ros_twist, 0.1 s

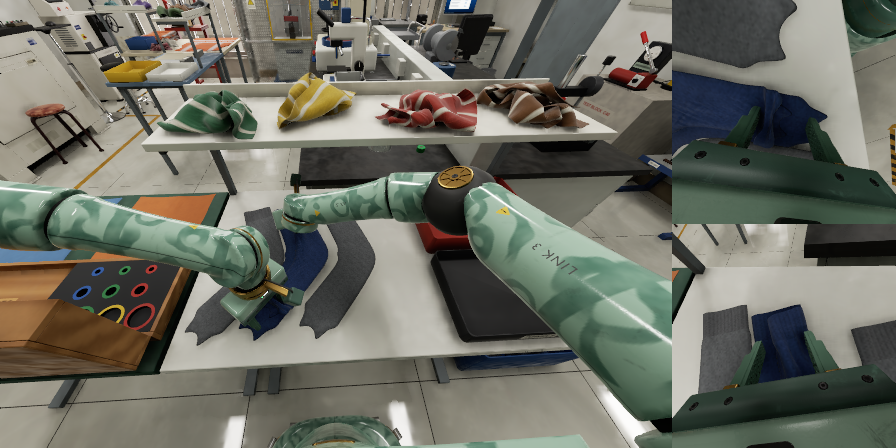R 642 101 21, 65 24 -72, 34 -94 -1, 55. L 368 132 19, 0 0 -100, -80 61 0, 64. Base. Head -3 48. Camera 174 -4 503, 67 -3 -74, -5 -100 0

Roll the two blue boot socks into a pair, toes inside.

right_twist: {linear: {x: -0.014, y: -0.009, z: 0.046}, angular: {x: 0.00, y: 0.00, z: 0.00}}
right_gripper: {position: 0.055}
left_twist: {linear: {x: -0.001, y: 0.001, z: 0.000}, angular: {x: -0.09, y: -0.08, z: 0.00}}
left_gripper: {position: 0.064}
cmd_vel: {linear: {x: 0.000, y: 0.000}, angular: {z: 0.00}}
head: {pan: 0.00, tilt: 0.00}
